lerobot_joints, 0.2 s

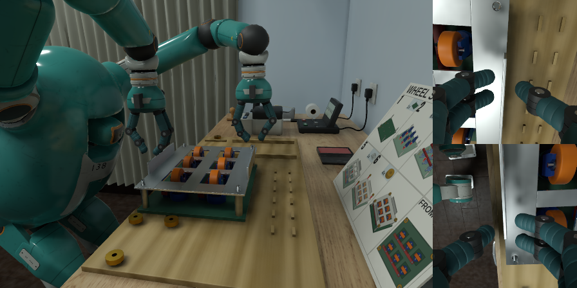R joints 149 61 -95 138 114 -71 100, 314 -78 887, -1 -1 -100, 100 1 -1, 20, tips 0 -19 145, 12 18 147, -12 18 146. L joints 141 47 -99 86 -66 79 63, 550 44 889, 1 -1 -100, 100 0 1, 20, tips 0 19 145, 12 -18 146, -12 -18 146. Torso joints 334. Base. Camera 614 -671 1083, -22 93 -29, 98 22 -4
{"right_j1.pos": 149.4, "right_j2.pos": 61.2, "right_j3.pos": -94.7, "right_j4.pos": 137.6, "right_j5.pos": 114.3, "right_j6.pos": -71.0, "right_j7.pos": 100.3, "right_grip.pos": 16, "right_thumb_x.pos": 0.0, "right_thumb_y.pos": -18.9, "right_thumb_z.pos": 145.2, "right_index_x.pos": 11.5, "right_index_y.pos": 18.1, "right_index_z.pos": 146.5, "right_middle_x.pos": -11.5, "right_middle_y.pos": 18.0, "right_middle_z.pos": 146.2, "left_j1.pos": 140.5, "left_j2.pos": 47.3, "left_j3.pos": -99.0, "left_j4.pos": 85.6, "left_j5.pos": -65.6, "left_j6.pos": 79.3, "left_j7.pos": 63.2, "left_grip.pos": 16, "left_thumb_x.pos": 0.0, "left_thumb_y.pos": 19.0, "left_thumb_z.pos": 145.1, "left_index_x.pos": 11.5, "left_index_y.pos": -18.0, "left_index_z.pos": 146.3, "left_middle_x.pos": -11.5, "left_middle_y.pos": -18.3, "left_middle_z.pos": 146.4, "t1.pos": 334.4, "forward.pos": 0.0, "left.pos": 0.0, "turn_left.pos": 0.0}

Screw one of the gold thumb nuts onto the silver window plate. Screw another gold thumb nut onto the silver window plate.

{"right_j1.pos": 149.6, "right_j2.pos": 61.3, "right_j3.pos": -94.6, "right_j4.pos": 137.9, "right_j5.pos": 114.3, "right_j6.pos": -70.9, "right_j7.pos": 100.5, "right_grip.pos": 16, "right_thumb_x.pos": 0.0, "right_thumb_y.pos": -18.5, "right_thumb_z.pos": 145.2, "right_index_x.pos": 11.5, "right_index_y.pos": 18.3, "right_index_z.pos": 146.5, "right_middle_x.pos": -11.5, "right_middle_y.pos": 17.9, "right_middle_z.pos": 146.0, "left_j1.pos": 140.7, "left_j2.pos": 47.3, "left_j3.pos": -99.0, "left_j4.pos": 85.9, "left_j5.pos": -65.6, "left_j6.pos": 79.3, "left_j7.pos": 63.5, "left_grip.pos": 16, "left_thumb_x.pos": 0.0, "left_thumb_y.pos": 19.3, "left_thumb_z.pos": 145.0, "left_index_x.pos": 11.5, "left_index_y.pos": -18.0, "left_index_z.pos": 146.1, "left_middle_x.pos": -11.5, "left_middle_y.pos": -19.0, "left_middle_z.pos": 146.2, "t1.pos": 334.4, "forward.pos": -2.0, "left.pos": -1.2, "turn_left.pos": 0.0}
